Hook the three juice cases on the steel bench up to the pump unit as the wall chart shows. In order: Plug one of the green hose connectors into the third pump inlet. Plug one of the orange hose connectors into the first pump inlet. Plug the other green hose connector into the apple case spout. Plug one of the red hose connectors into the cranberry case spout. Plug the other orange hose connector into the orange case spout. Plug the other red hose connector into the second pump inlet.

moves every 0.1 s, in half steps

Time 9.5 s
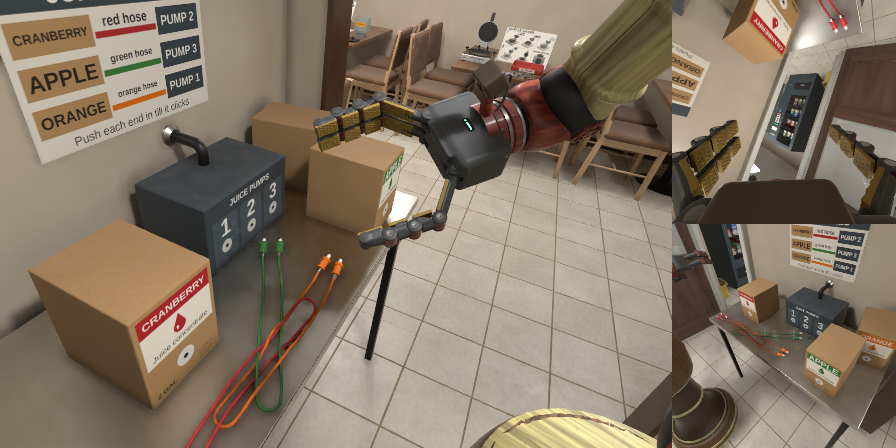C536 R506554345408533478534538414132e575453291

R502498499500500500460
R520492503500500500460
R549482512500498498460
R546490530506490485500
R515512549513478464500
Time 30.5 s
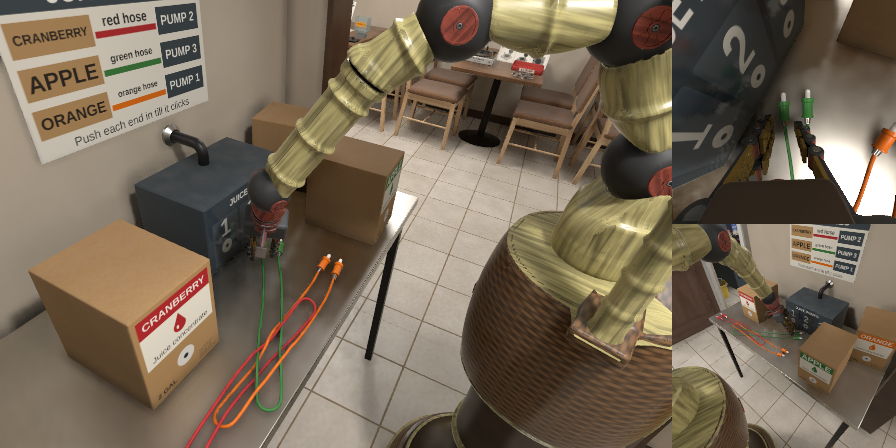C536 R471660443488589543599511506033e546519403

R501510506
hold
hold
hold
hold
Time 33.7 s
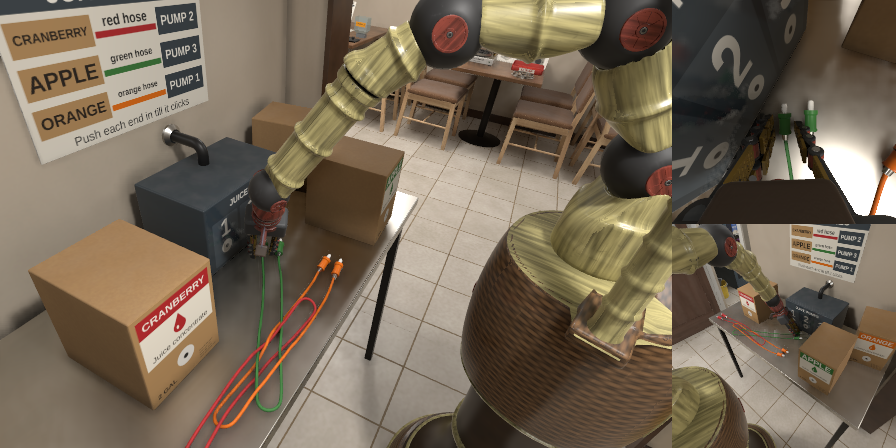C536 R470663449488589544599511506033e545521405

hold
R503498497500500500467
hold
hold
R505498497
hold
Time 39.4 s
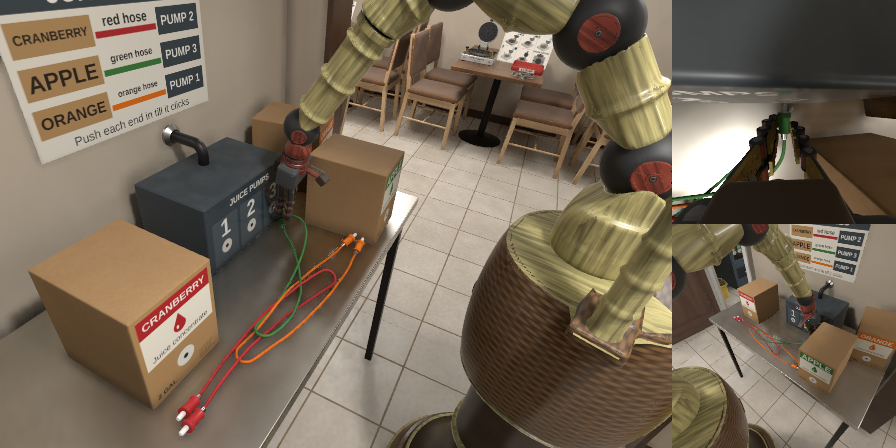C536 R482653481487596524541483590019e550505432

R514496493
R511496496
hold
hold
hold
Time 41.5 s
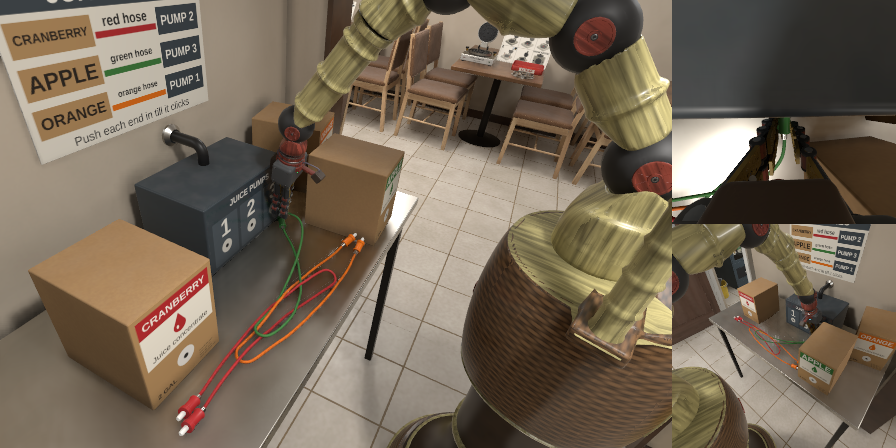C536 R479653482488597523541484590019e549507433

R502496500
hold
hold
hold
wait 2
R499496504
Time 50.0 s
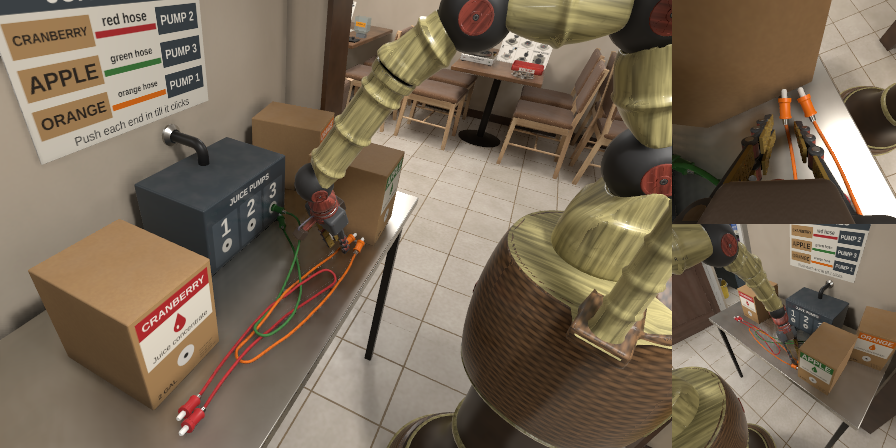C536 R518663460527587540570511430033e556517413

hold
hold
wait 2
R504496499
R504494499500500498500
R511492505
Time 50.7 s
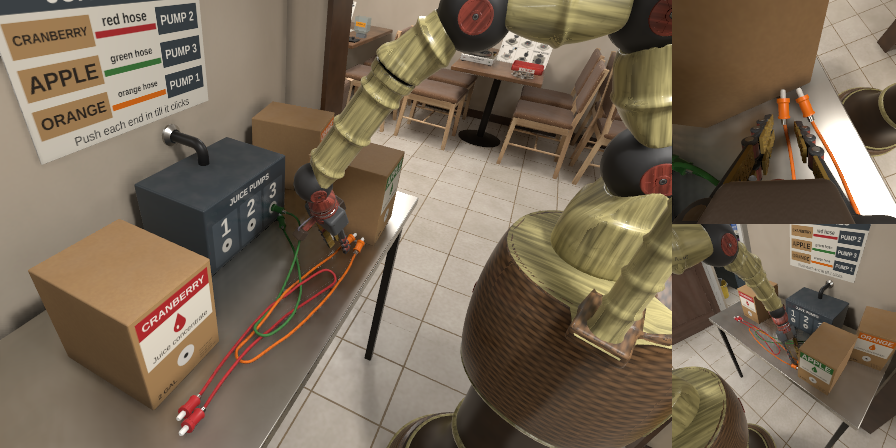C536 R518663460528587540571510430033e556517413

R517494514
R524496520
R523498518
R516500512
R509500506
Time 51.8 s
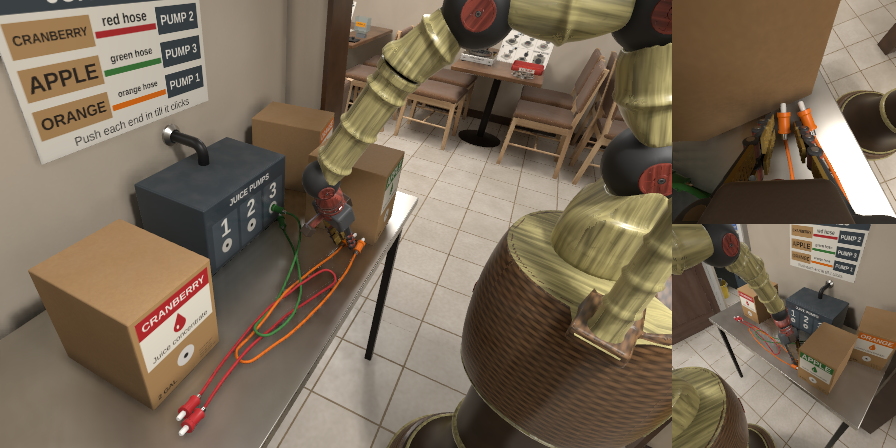C536 R523663464528587541570510430031e558516415

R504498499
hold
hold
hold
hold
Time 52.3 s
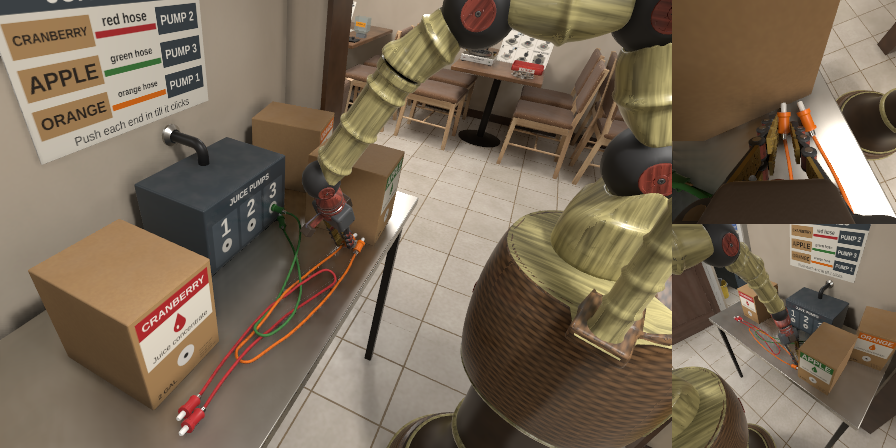C536 R523663464528587541571510430019e558516415

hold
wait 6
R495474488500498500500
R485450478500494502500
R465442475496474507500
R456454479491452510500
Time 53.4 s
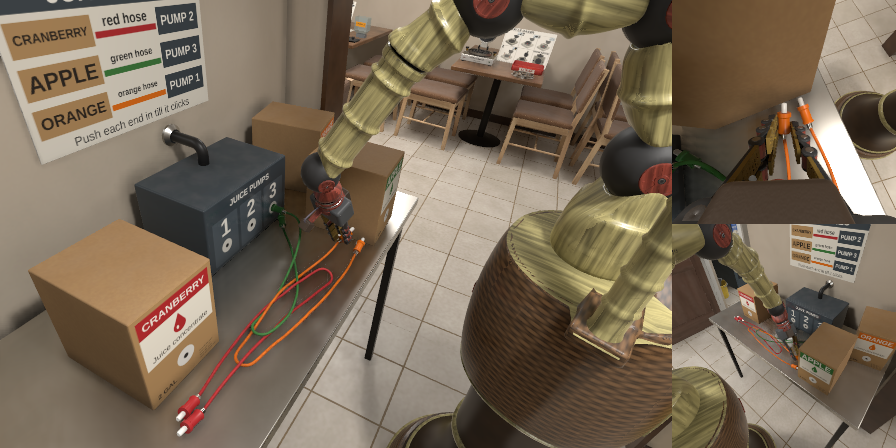C536 R519656460523588542576511436021e561510412

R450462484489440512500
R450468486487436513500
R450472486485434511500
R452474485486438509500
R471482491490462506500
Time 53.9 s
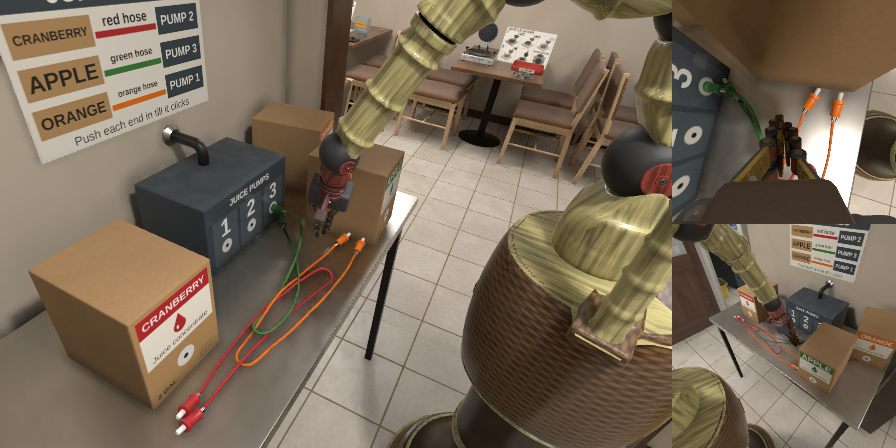C536 R505648455491593535598515486000e569499411

hold
hold
R508496500502510500533
R514496501504520499500
R516498504505528497500
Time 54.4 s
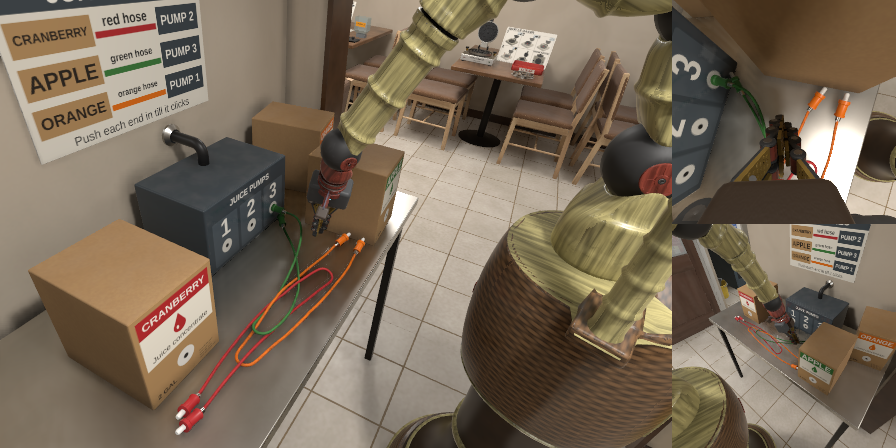C536 R505648455490593535598516487000e570498411

R517498506505532497500
R521500505507534496500
R523498506507536496500
R521498505507538496500
R521498505505538495500
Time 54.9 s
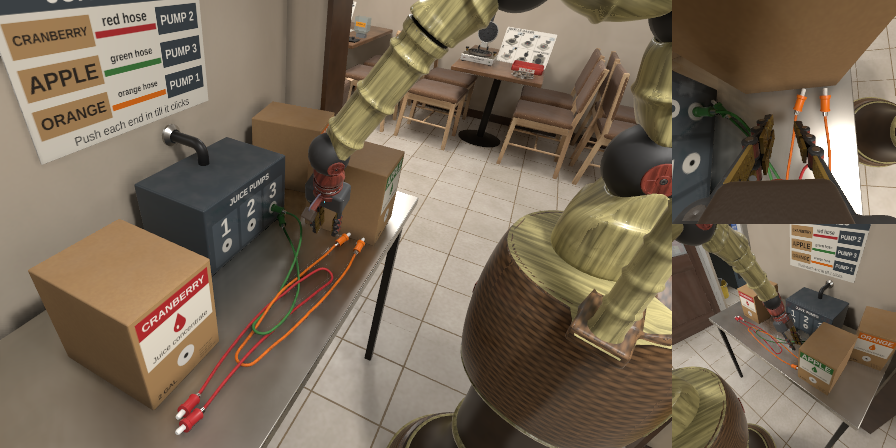C536 R510648457506591541588514455033e566502409

R522498503505534495500
R519498505503532495500
R518500504503530495500
R517504506503526495500
R516514510502516499500
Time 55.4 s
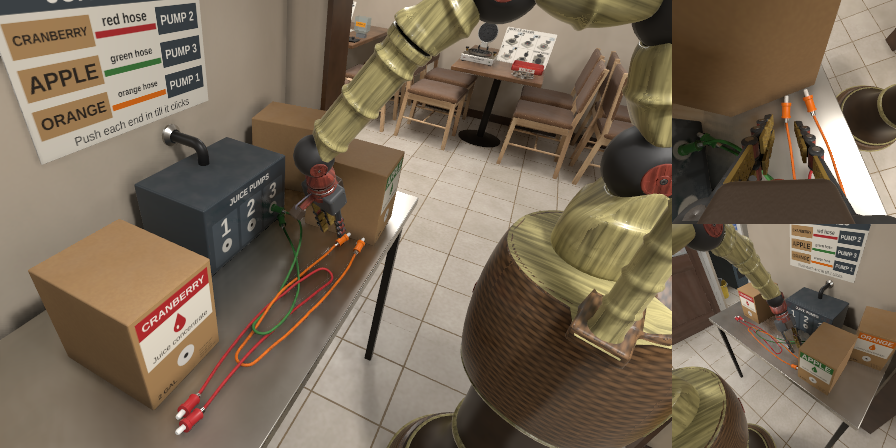C536 R514649458523589539573512432033e562506411

R513524513
R512520509500502500500
hold
hold
hold
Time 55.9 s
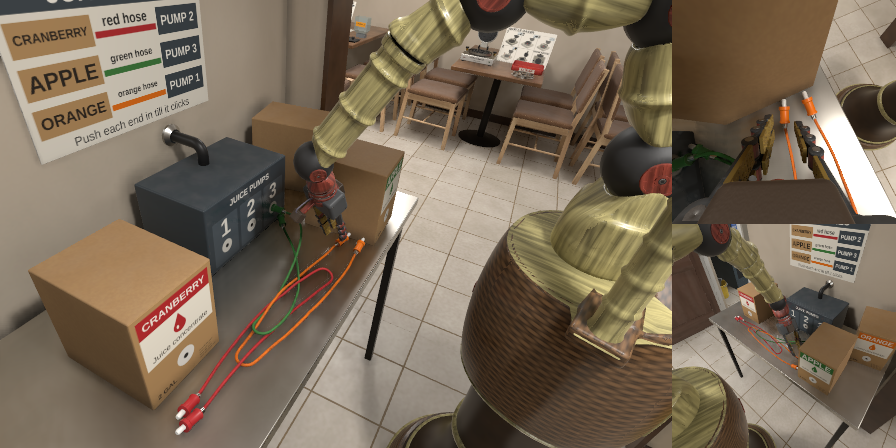C536 R515653460524589539570512430033e561509412

R505506503
R508514508498500501500
R510520511496502501500
R510518511496502501500
R510518511
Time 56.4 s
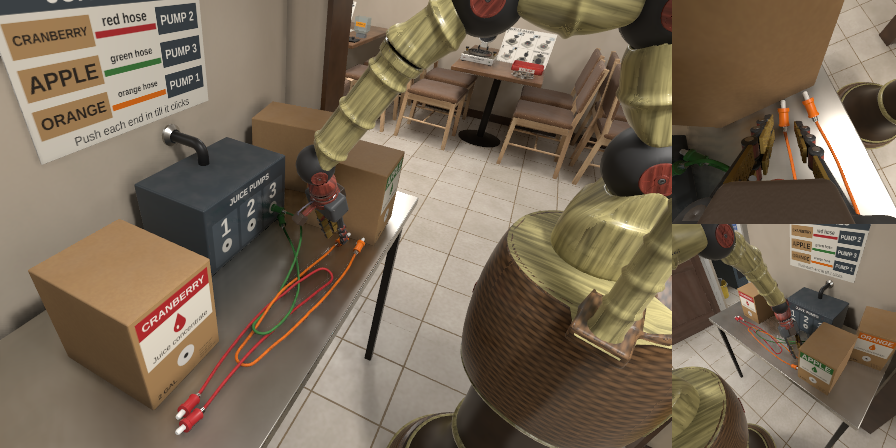C536 R517657461524590537570511429033e560511415

R508518508
R510520509
R510518509
R507510506
hold
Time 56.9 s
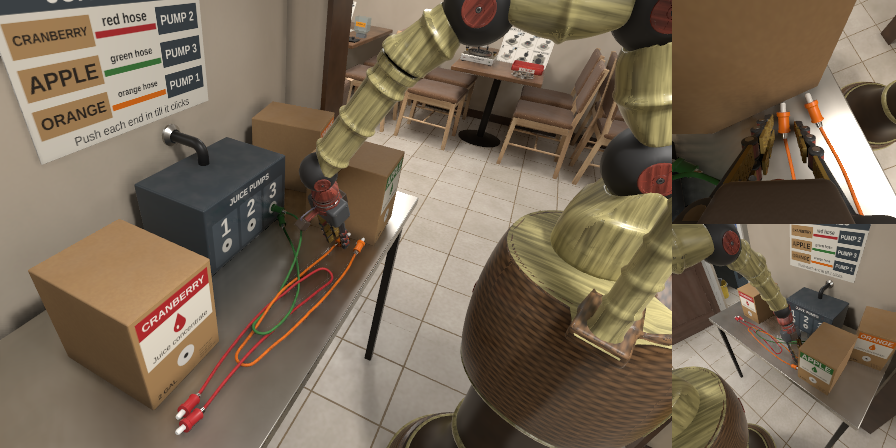C536 R518663464524590536570510429033e559515417

hold
hold
R504498501
R503502503
R505504503
R505506503
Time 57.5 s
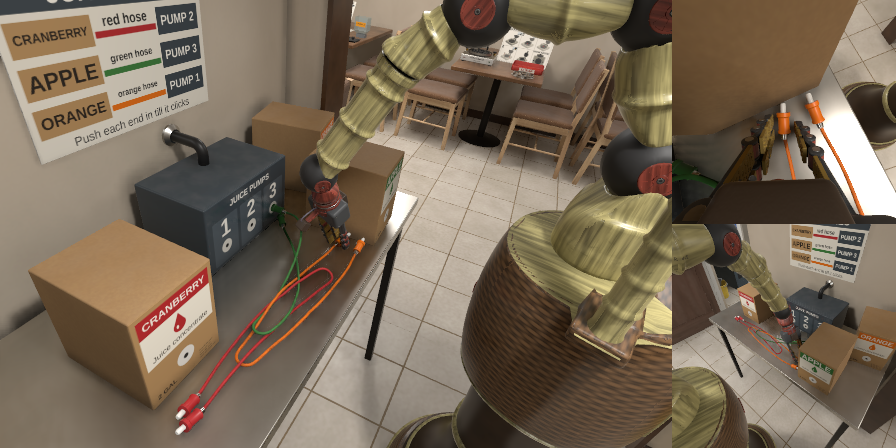C536 R518663464524590537570510429033e559516417

R505506503
R504496499
hold
hold
hold
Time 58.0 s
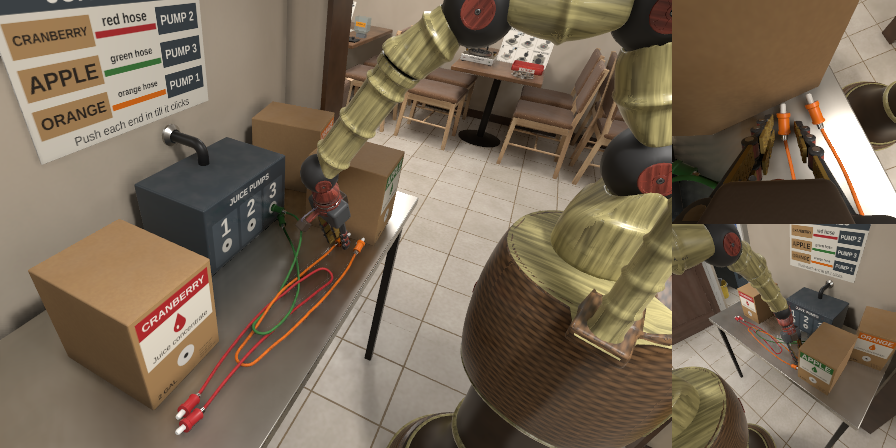C536 R519663464524590537570510429033e559516417

hold
hold
R502498500500500500467
hold
hold
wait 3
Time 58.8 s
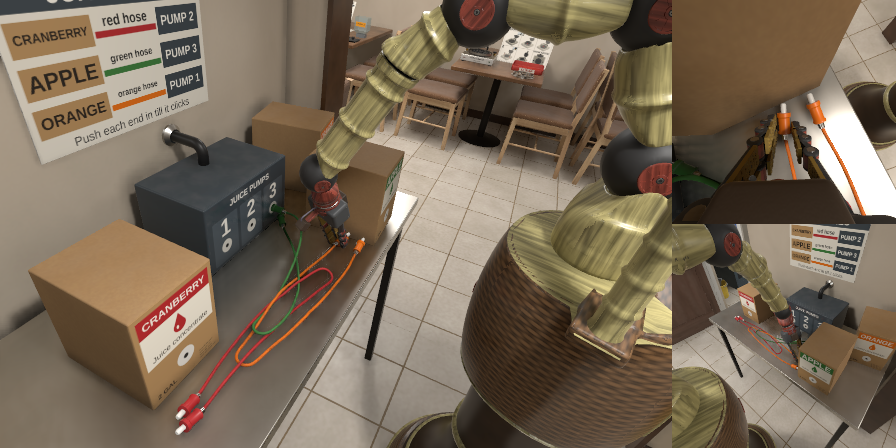C536 R518663465524590537570511429020e559516417

R505498497
hold
hold
hold
hold
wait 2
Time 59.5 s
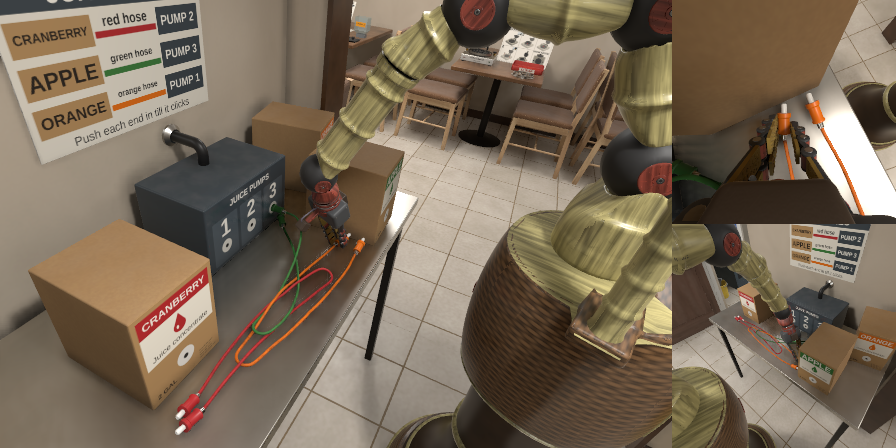C536 R518663464524590537570510429019e559516417

hold
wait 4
R496472489
R486448480500494502500
R471444477496474507500
R462458477494452509500
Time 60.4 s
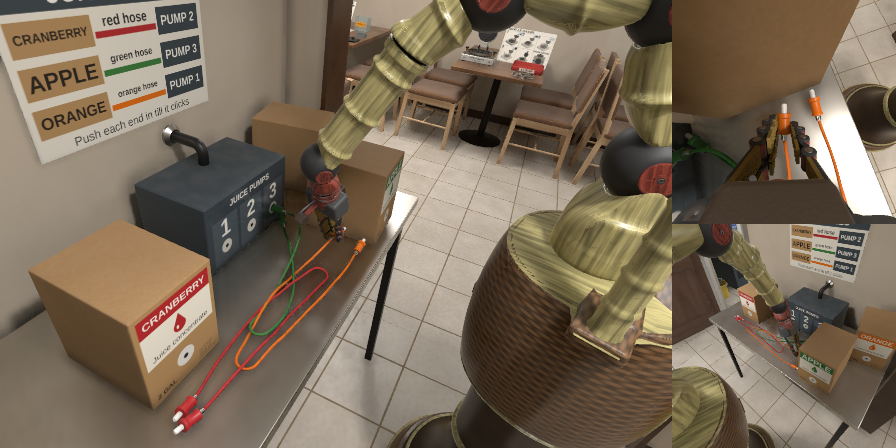C536 R514655460516591538578512438019e562509414

R457468482493440511500
R452474485491436510500
R455478483489434510500
R455478483487434509500
R455478481486434509500
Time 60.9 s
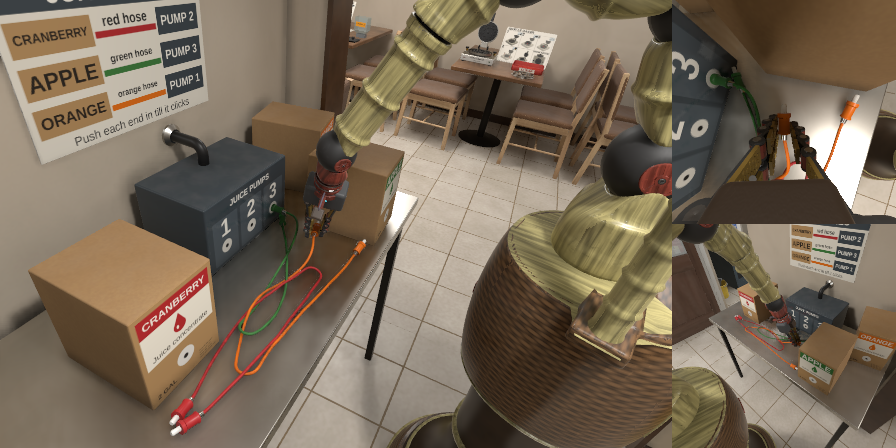C536 R502650456490594533598516486019e568500412

R454480479486436505500
R454486477491440502500
R451492474494442499500
R446500467499440496500
R437506460503438495500
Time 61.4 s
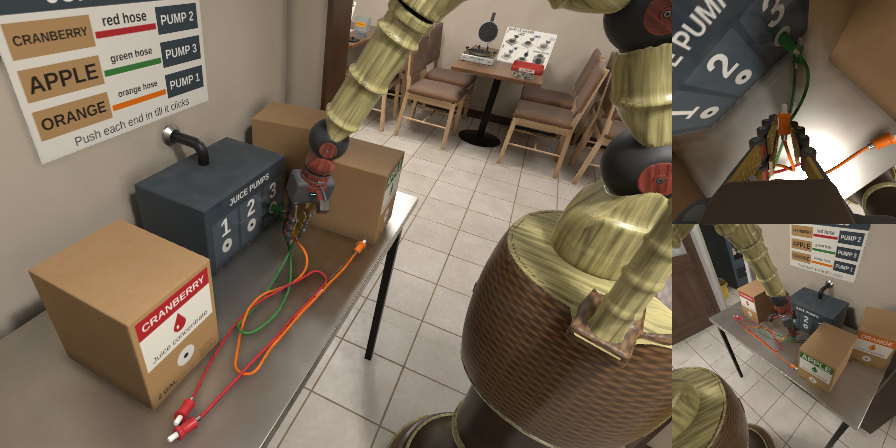C536 R487648448475596516588515545019e559493417

R432508457506436493500
R429506454508434494500
R428498456508438492500
R433486461507444489500
R441484472505454487500
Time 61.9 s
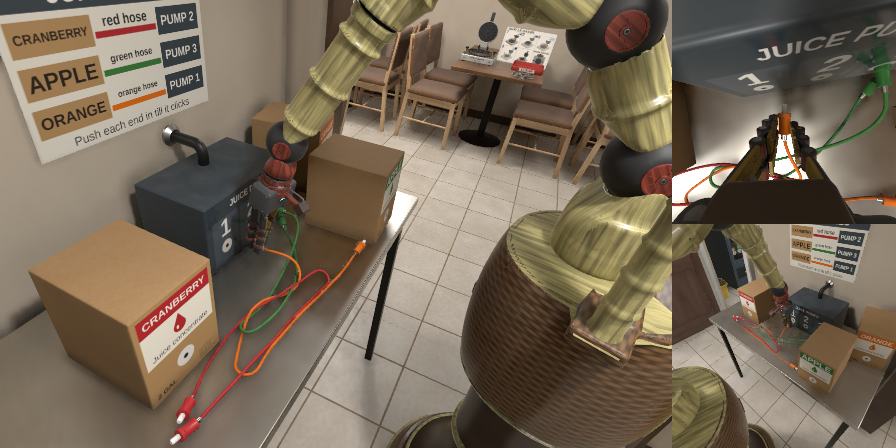C536 R469648438477597510556505583019e548498413

R453496483503466488500
R469512493502480492500
R484522500
R495520503
hold
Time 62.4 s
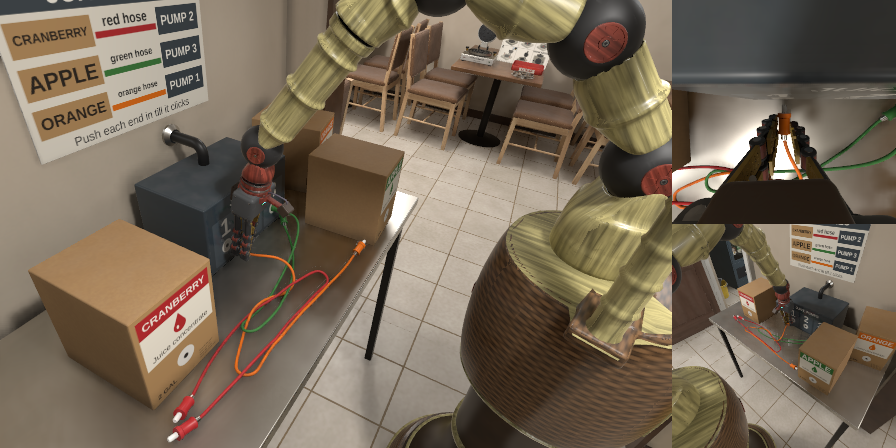C536 R461652436482598508542500591019e542505413

hold
hold
hold
hold
R498496500500500498500
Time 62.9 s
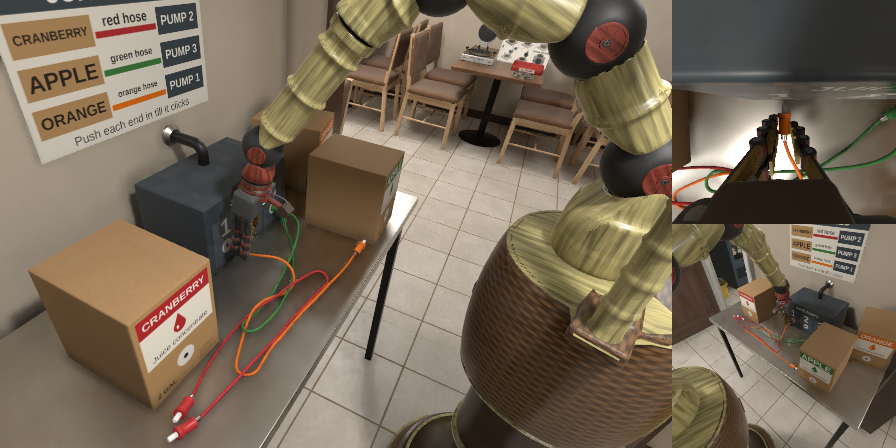C536 R461652436481598508542500591019e541505413

R496494499
R494492501
R493494503
R495494503
R495496503
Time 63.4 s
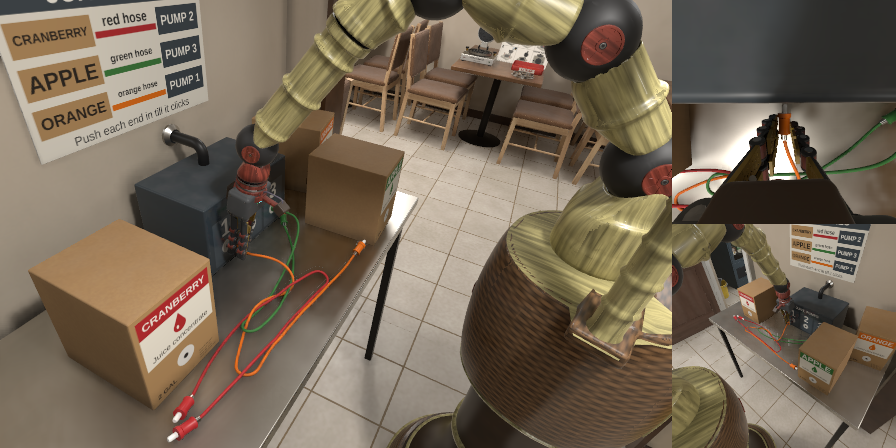C536 R459652436482598508542500591019e540506412

R495494505
R495496505
R493494504
R492494506
hold
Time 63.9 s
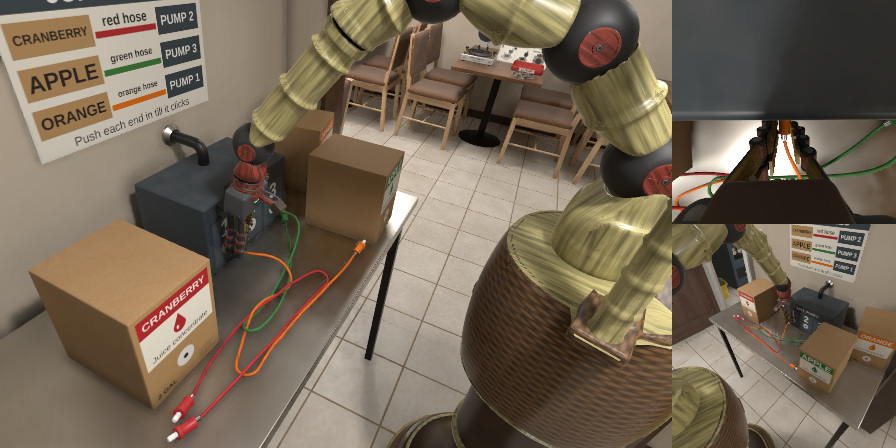C536 R457652437483598508541500591019e540508413

hold
hold
hold
R497494503
R495494505
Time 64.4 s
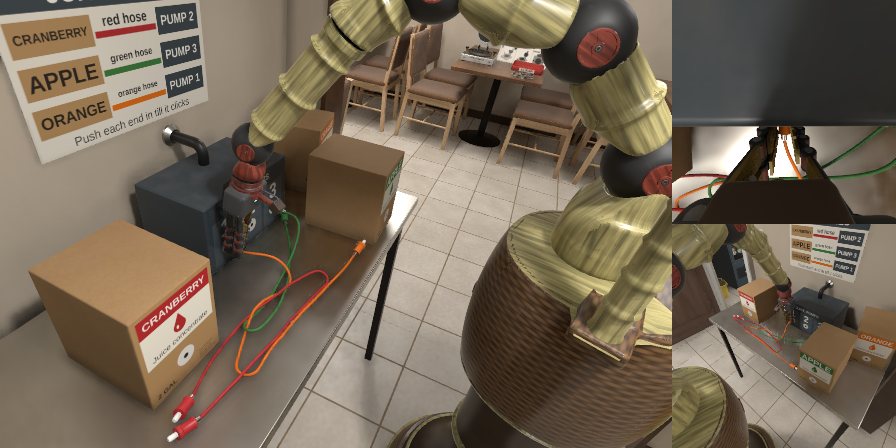C536 R457652437483598508541500591019e539508413

R492494506
R488492507
R486492509
R483492510
R483492512
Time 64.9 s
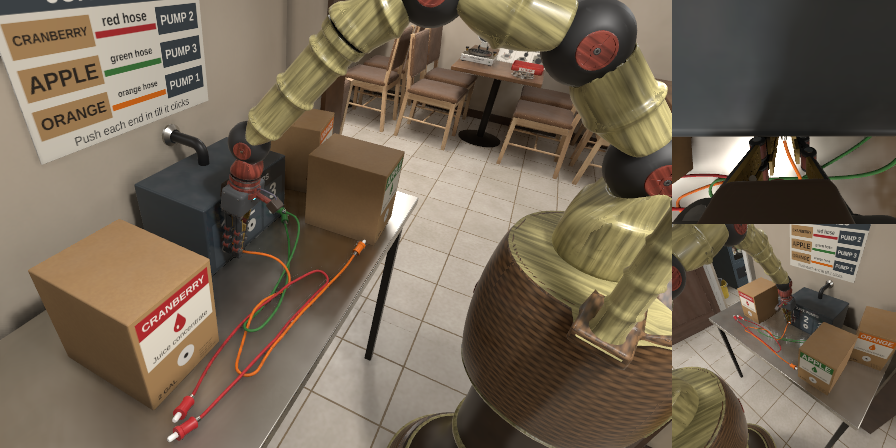C536 R456652438484598507541500591019e539510414

R481492512
hold
R490492508
R495492505
R502494500
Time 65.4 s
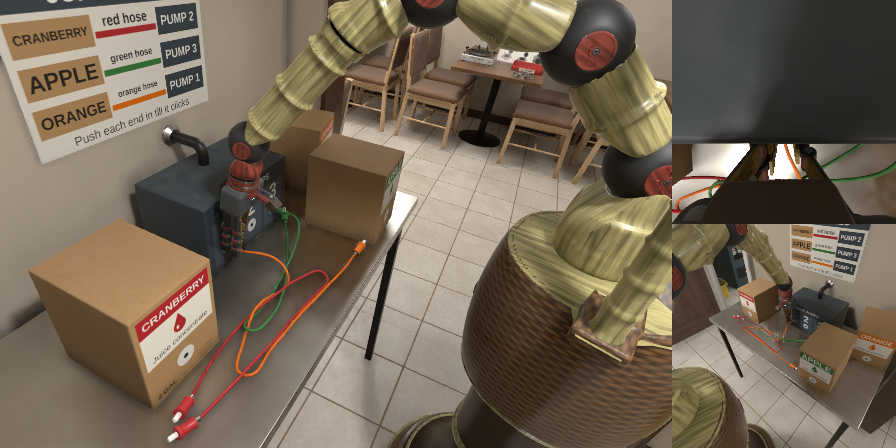C536 R455652438484598508541500591019e538510414

R506494499
R509494498
R511494496
hold
hold
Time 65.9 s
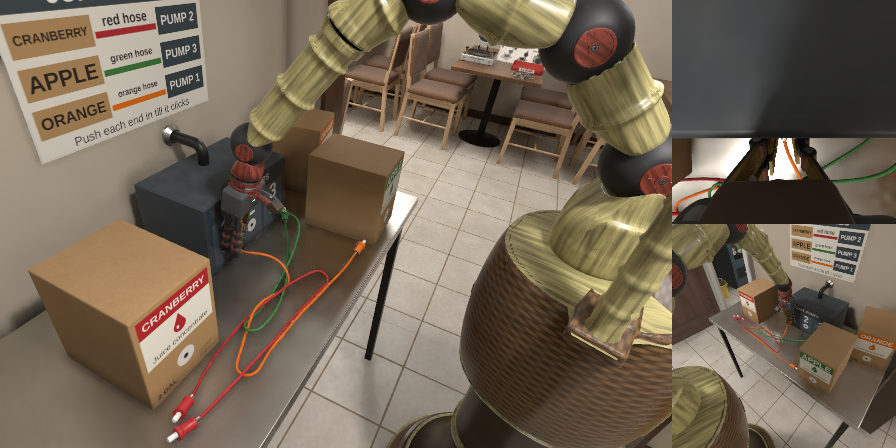C536 R455652438482598508541500591019e539508413

R504494501
R499492504
R497492505
R495492505
R500494502
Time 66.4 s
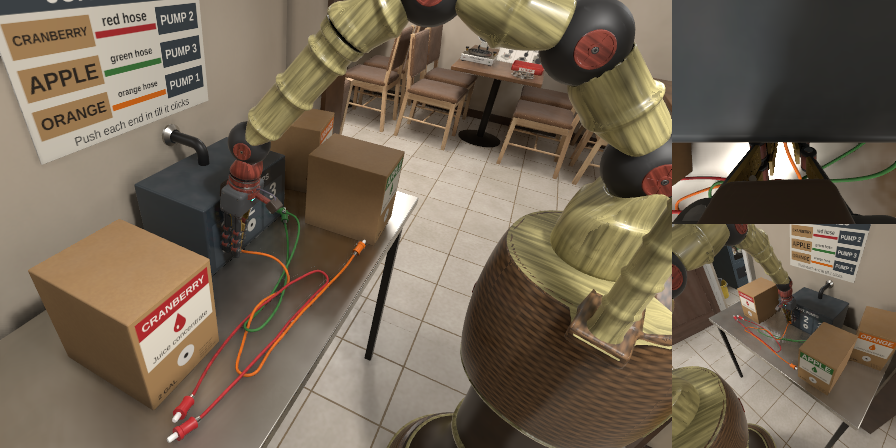C536 R455652438483598508541500591019e539509414

R504494499
hold
hold
R506494499500500500514
hold
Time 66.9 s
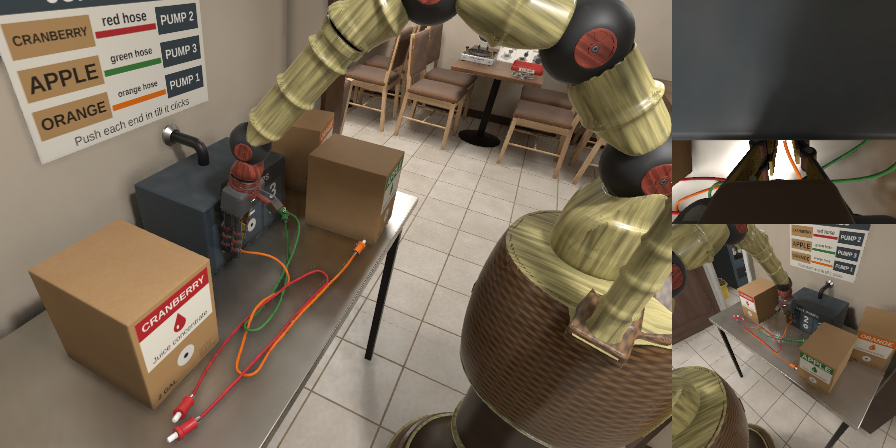C536 R455652438482598508541500591019e539509413

hold
hold
hold
hold
R502492500
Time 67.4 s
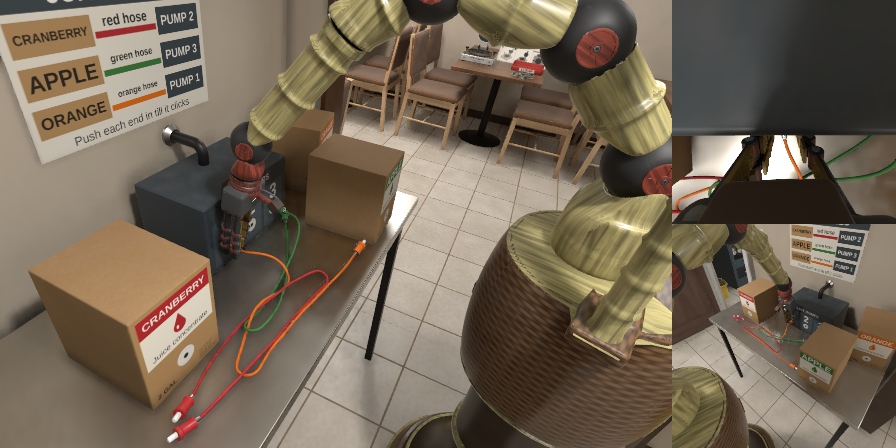C536 R456652438483598508541500591033e539508413

R506466499
R516444504500506502500
R535452533499524506500
R557480565496542509500
R568498586492556506500
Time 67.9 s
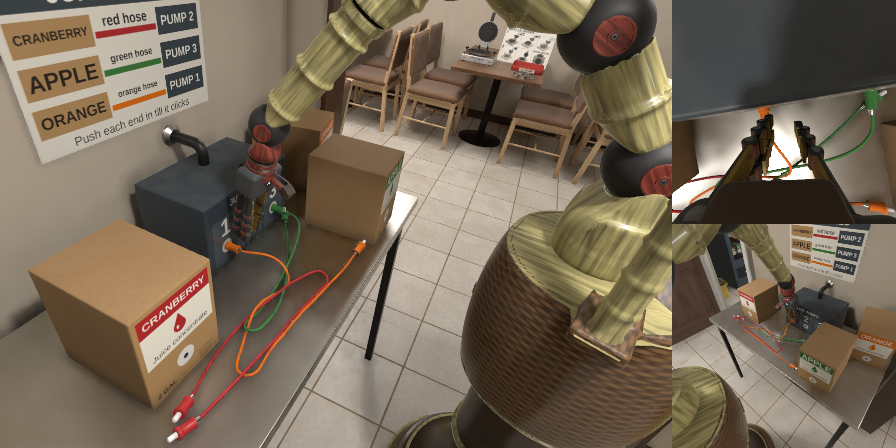C536 R462644445480598510555503583033e546500416

R571500589493560504500
R573500583492558498500
R571494574492554492500
R563492564492546490500
R553498556493538488500
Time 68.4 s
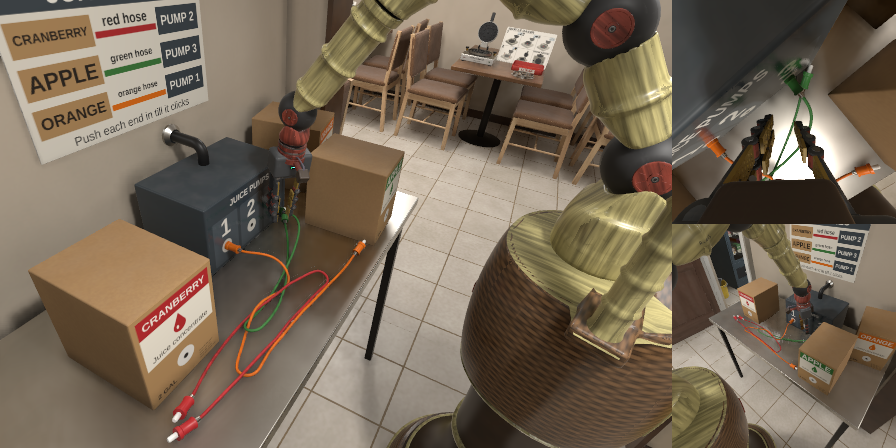C536 R480644466487599510589507546033e552498427

R534514539494524490500
R515526522497512495500
R506520508
hold
R502494499
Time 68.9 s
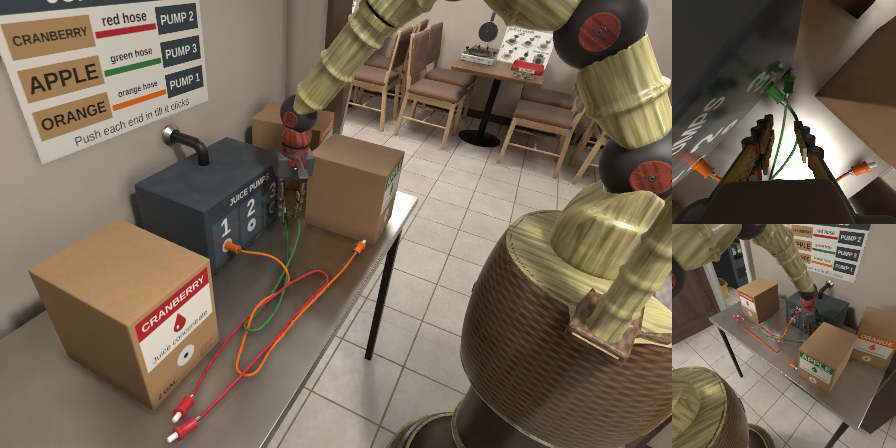C536 R484649472493599508594504534033e552502432

hold
R504498501500500500489
R501510502
R501522502
R502528500
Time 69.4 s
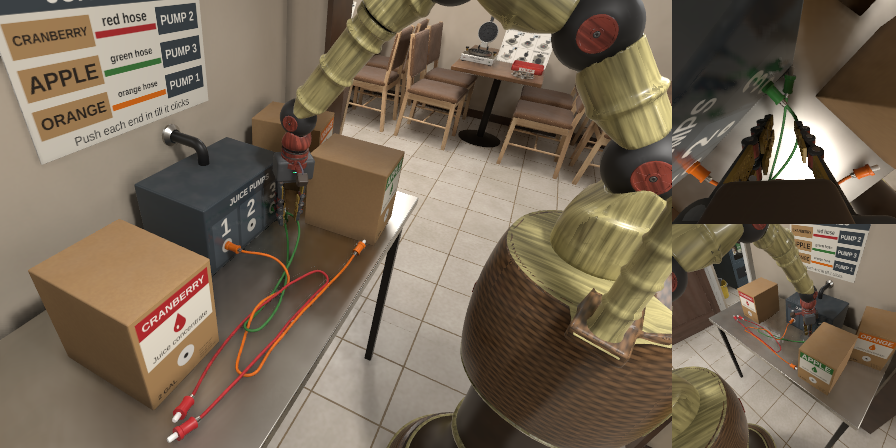C536 R484652472493599508594503534033e551504433

R502528500
R504528501
R504528501
R504530501
R504530499
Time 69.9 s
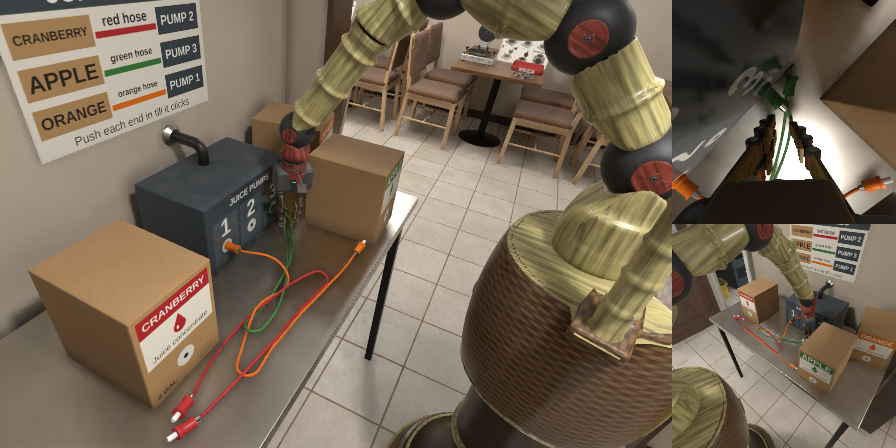C536 R483659473493599509594503535022e548509434

R502530499
R502528500
R504522499
hold
hold
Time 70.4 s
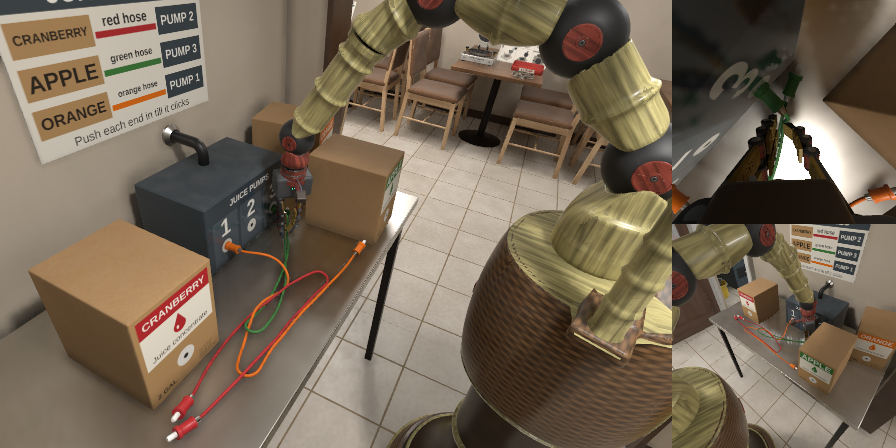C536 R483663473493599509594503534021e547513435

hold
hold
R502508499
R502510499
R502496500500500500500
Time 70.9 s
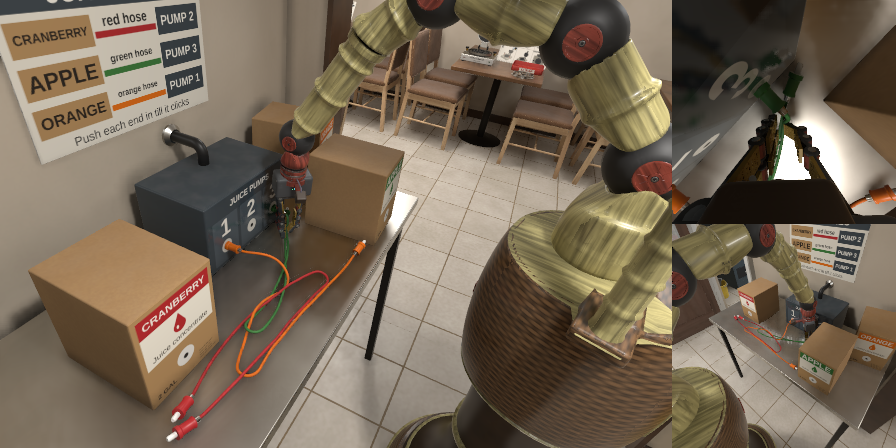C536 R483663473493599509594504534021e546513435

R504496499
hold
hold
hold
hold
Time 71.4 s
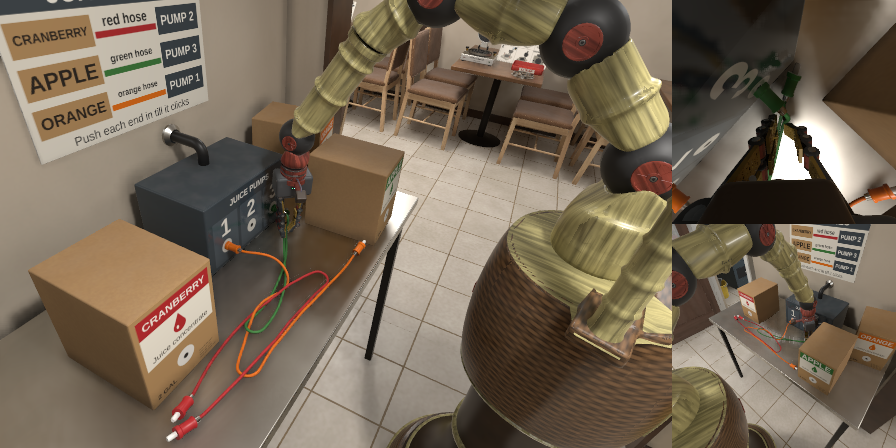C536 R483663473493599509594503534021e547512435

R503500497500500502477
R503502497
R502504499
R502504499
hold
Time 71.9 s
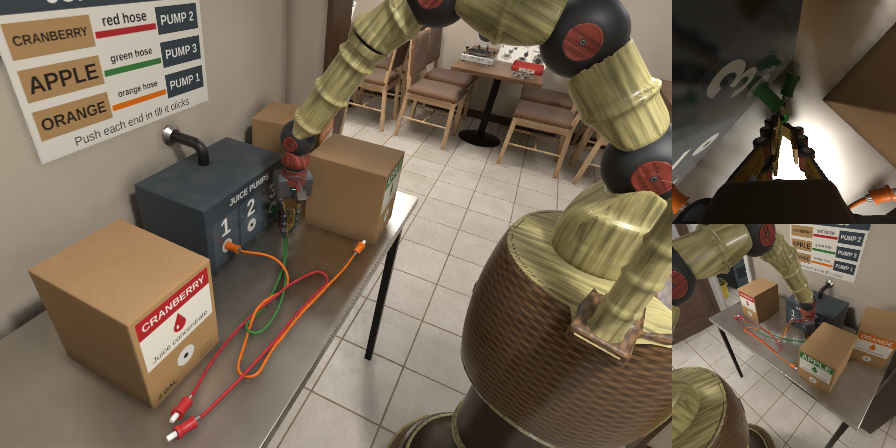C536 R484663473492599509594504534010e547513435

R502502499498498500500
hold
hold
R500500498500500500500
hold
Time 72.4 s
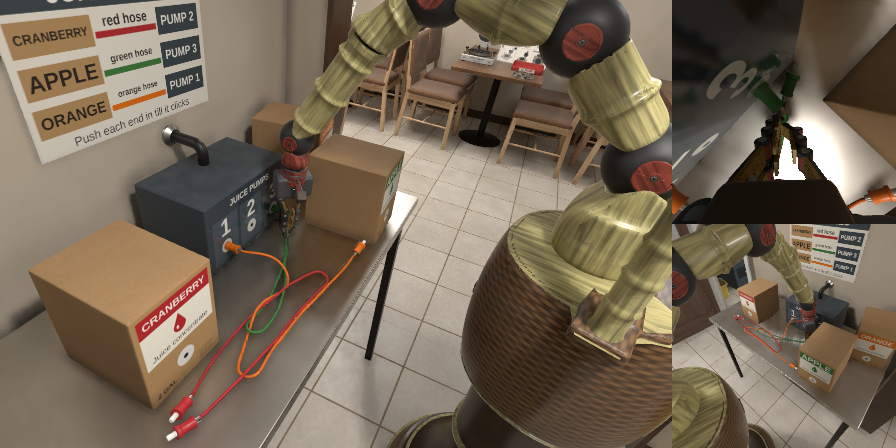C536 R484663473493599509594504535009e547513435

hold
hold
R502496500500500500500
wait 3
R502498499500500500519
hold
hold
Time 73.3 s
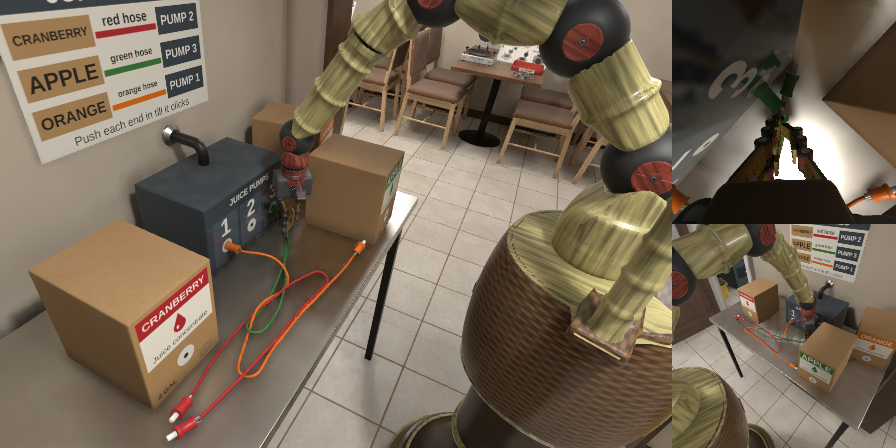C536 R484663473493599509594503534009e547513435

hold
hold
hold
hold
hold
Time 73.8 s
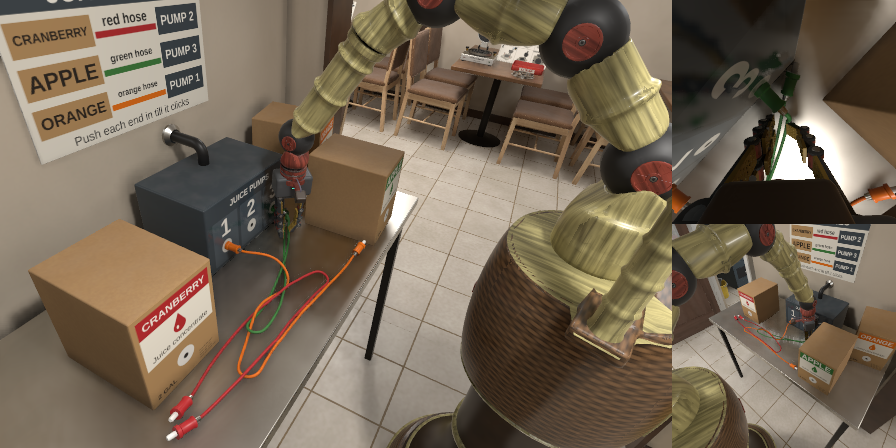C536 R483663473493599509594503534028e547512435

hold
hold
hold
R505486497
R505468495
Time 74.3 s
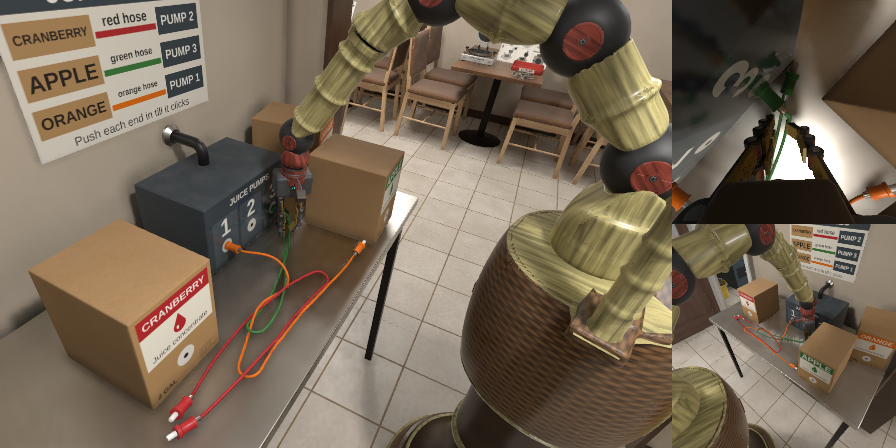C536 R484662473493599509594503534028e547512435

R505452495500498502500
R505448495
R505446497
R505448497
R505464497
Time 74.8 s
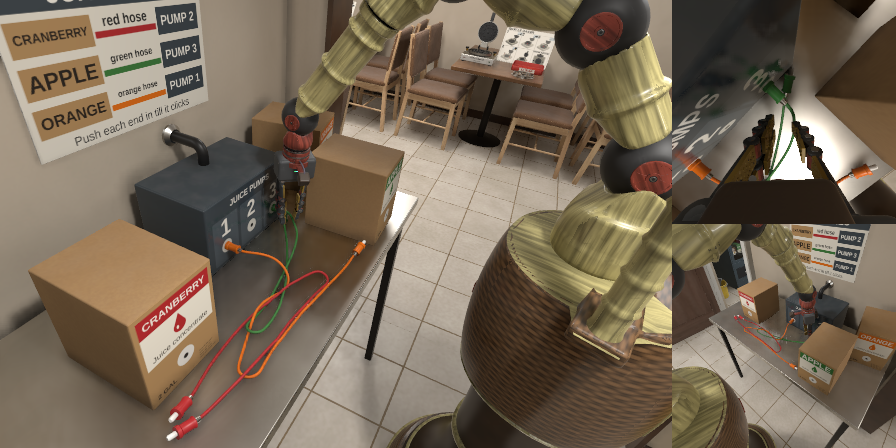C536 R485649472492599509594504535030e551502432

R504484499
hold
R502496500
R502496499500502500490
R499500494500508500500
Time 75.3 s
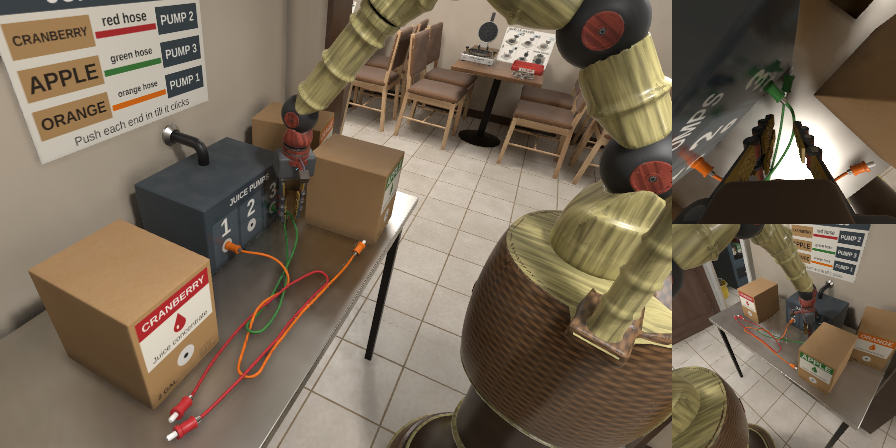C536 R484648471493599509594504534030e552501432

R494506484498518500500
R489512479498524500500
R487512478500526500500
R491516486500518500500
R497522495500508500500
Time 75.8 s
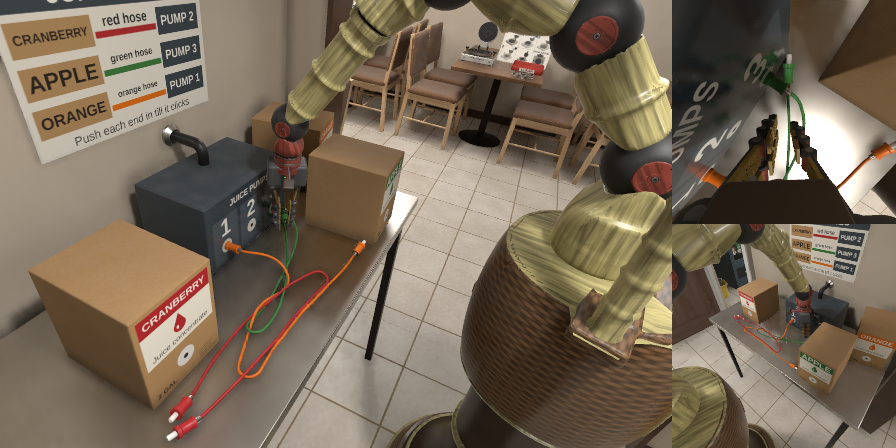C536 R481653467495599509599503516020e548505429

R501526502
R501526502
R501526502500500502500
R501526502
R504518501
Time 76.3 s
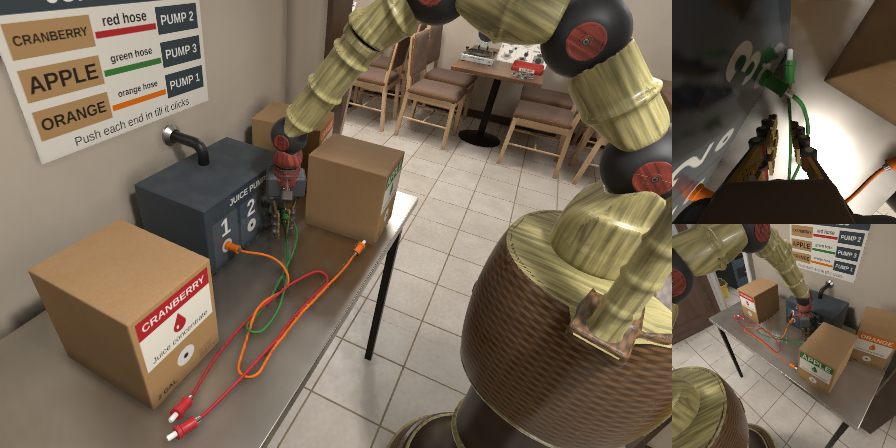C536 R481660468495599509599504516020e546511431

hold
R502496500
hold
hold
R508498502
